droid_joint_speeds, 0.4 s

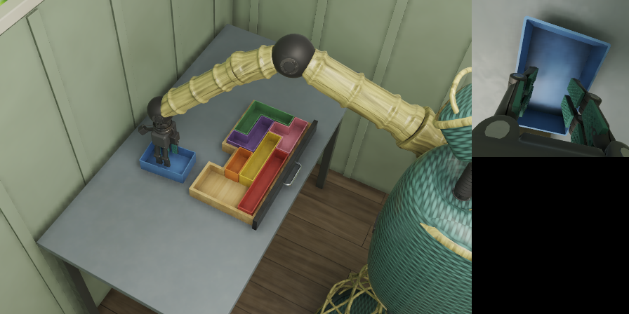R joints 117 -2 12 69 -13 -49 15, 923 -98 58, 0 0 -100, 2 -100 0, 50. Torso joints 629. Camera 270 865 1553, 23 -56 -80, -91 -41 2

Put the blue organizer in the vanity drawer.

[-0.04, 0.00, -0.01, -0.02, 0.00, 0.02, 0.00, 0.45, 0.000]
